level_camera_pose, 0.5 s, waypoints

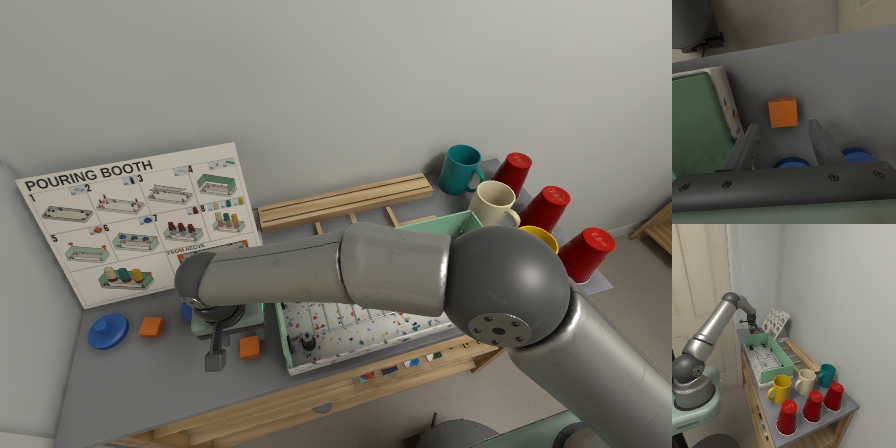R -184 616 215, 0 100 0, -98 0 -20, 55. Base. Camera 682, -1 78 62, 100 1 0
R454654304500600500402500480055 B500500500

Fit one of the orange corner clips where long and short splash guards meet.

R454666304500600500402500480055
